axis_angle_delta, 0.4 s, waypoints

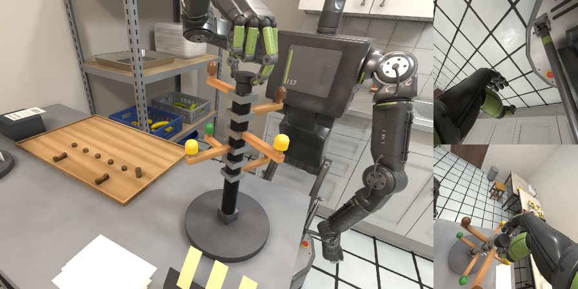R 538 19 1239, 0 2 -100, 20 98 2, 39, tips 15 19 124, 24 73 125, 6 74 125, -10 40 65, -21 39 59. L 43 283 461, -87 5 -49, -47 -39 79, 50, tips 15 -14 125, 21 -79 126, 4 -80 125, -12 -80 122, -28 -82 109. Base. Camera 885 217 1327, -70 -50 -51, -62 78 7

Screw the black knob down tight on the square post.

right position: 0.0 0.1 -0.1; rotation: 0.00 -0.01 1.00 17.8; gripper: 3.3; thumb: 0.0 0.0 0.0; index: 0.0 -0.8 0.0; middle: 0.0 -0.4 0.0; ring: 0.0 0.0 0.1; little: 0.0 0.0 0.1
left position: 0.0 0.0 0.0; gripper: 5.0; thumb: 0.0 0.1 0.0; index: 0.0 0.0 0.0; middle: 0.0 0.1 0.0; ring: 0.0 0.0 0.0; little: 0.0 0.0 0.0
base: 0.0 0.0 0.0
